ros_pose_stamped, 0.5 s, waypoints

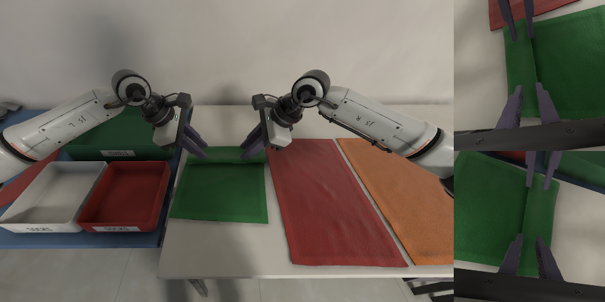R 542 -56 884, 19 43 -88, 98 1 21, 26. L 542 76 888, 19 -44 -88, -98 0 -22, 26. Base. Head 0 46. Camera 151 0 1286, 70 0 -72, 0 -100 0
right_pose: {position: {x: 0.5424, y: -0.0562, z: 0.8842}, orientation: {x: -0.667, y: -0.704, z: -0.228, w: 0.081}}
right_gripper: {position: 0.0262}
left_pose: {position: {x: 0.5425, y: 0.0764, z: 0.8879}, orientation: {x: 0.667, y: -0.702, z: 0.234, w: 0.084}}
left_gripper: {position: 0.0263}
base: {forward: 0.0000, left: 0.0000, turn_left: 0.000}
head: {pan: 0.001, tilt: 0.799}

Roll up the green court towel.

right_pose: {position: {x: 0.5385, y: -0.0558, z: 0.8551}, orientation: {x: -0.694, y: -0.709, z: -0.124, w: 0.002}}
left_pose: {position: {x: 0.5390, y: 0.0610, z: 0.8554}, orientation: {x: 0.697, y: -0.705, z: 0.129, w: 0.001}}
head: {pan: 0.001, tilt: 0.798}
